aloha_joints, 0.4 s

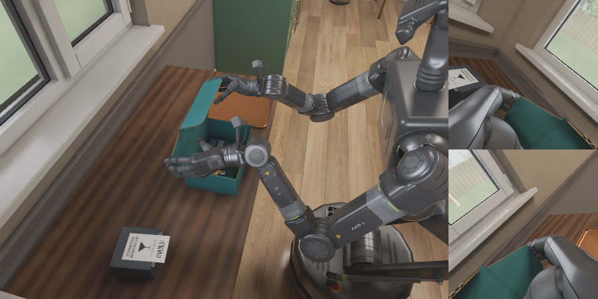R joints 47 12 -31 108 -18 -75 118, 663 -117 919, 82 46 -34, 49 -87 0, 96, tips 15 -12 123, 21 110 122, 4 106 126, -13 107 122, -28 101 104. L joints 41 13 -18 110 -11 -70 106, 664 182 920, 81 -47 -34, -50 -87 0, 96, tips 15 12 123, 20 -109 123, 4 -107 125, -13 -107 121, -28 -104 102. Torso joints 171. Base. Camera 387 760 1590, 18 -66 -73, -97 -25 -2
[0.724, 0.224, -0.306, 1.927, -0.196, -1.214, 1.849, 1.00, 0.015, 0.012, 0.123, 0.020, -0.109, 0.123, 0.004, -0.107, 0.125, -0.013, -0.107, 0.121, -0.028, -0.104, 0.102, 0.814, 0.207, -0.537, 1.883, -0.317, -1.314, 2.052, 1.00, 0.015, -0.012, 0.123, 0.021, 0.110, 0.122, 0.004, 0.106, 0.126, -0.013, 0.107, 0.122, -0.028, 0.101, 0.104, 0.171, 0.000, 0.000, 0.000]

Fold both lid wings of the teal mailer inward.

[0.658, 0.206, -0.335, 2.056, -0.242, -1.290, 1.853, 1.00, 0.015, 0.012, 0.123, 0.021, -0.104, 0.125, 0.004, -0.106, 0.125, -0.013, -0.106, 0.122, -0.028, -0.104, 0.102, 0.778, 0.214, -0.601, 2.000, -0.351, -1.406, 2.079, 0.95, 0.015, -0.012, 0.124, 0.021, 0.103, 0.126, 0.004, 0.106, 0.126, -0.013, 0.107, 0.122, -0.028, 0.104, 0.102, 0.171, 0.000, 0.000, 0.000]
